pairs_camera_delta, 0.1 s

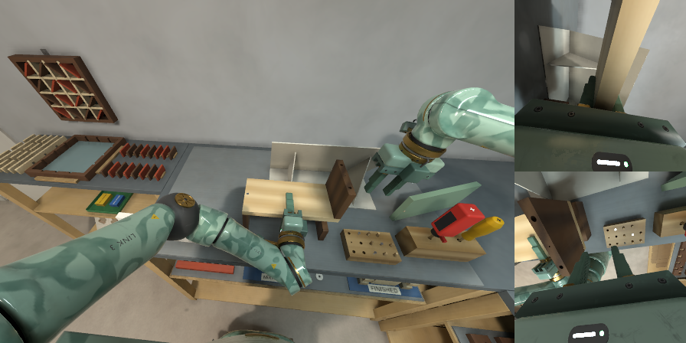R 308 44 466, -13 68 72, 99 14 4, 40. L 98 87 576, 8 -70 71, 4 -71 -71, 18. Base. Head 5 46. Camera 626, 0 -70 -72

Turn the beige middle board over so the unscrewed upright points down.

R: position x=+52 y=+1 z=-15 rotation rx=-0.5 ry=+1.4 rz=-0.7 grip=+20 | L: position x=+0 y=-37 z=-36 rotation rx=+0.0 ry=+8.2 rz=-8.0 grip=-18 | base forward=+0 left=+0 turn_left=+0.0
